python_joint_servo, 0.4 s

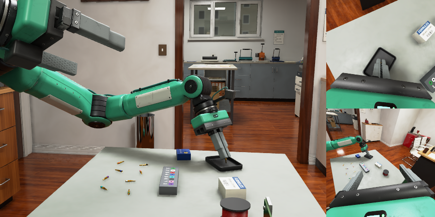R joints 53 26 -33 132 -120 72 -2, 504 1 312, 46 82 -33, 88 -36 32, 110. L joints 22 57 -9 95 70 -77 160, 624 491 33, 45 -25 -85, -50 -87 -1, 3. Torso joints 550. Camera 773 -446 320, -33 93 -17, 94 33 0
right.servo_j([0.930, 0.453, -0.578, 2.303, -2.099, 1.259, -0.032])
right.gripper.move(0.110)
left.servo_j([0.392, 0.996, -0.160, 1.656, 1.224, -1.351, 2.790])
left.gripper.move(0.003)
torso.move(0.550)

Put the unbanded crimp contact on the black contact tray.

right.servo_j([0.930, 0.454, -0.578, 2.304, -2.099, 1.259, -0.032])
left.servo_j([0.388, 0.995, -0.160, 1.653, 1.224, -1.347, 2.787])
left.gripper.move(0.000)
